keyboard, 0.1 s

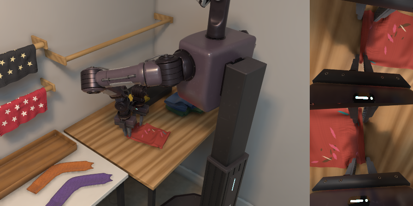R -72 1006 1342, -5 100 -2, -93 -3 36, 30. L -121 1008 1238, 10 99 6, 93 -7 -36, 13. Base. Camera 1822, 1 54 84, 100 -3 0

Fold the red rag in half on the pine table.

R> a2 l1 L> x1
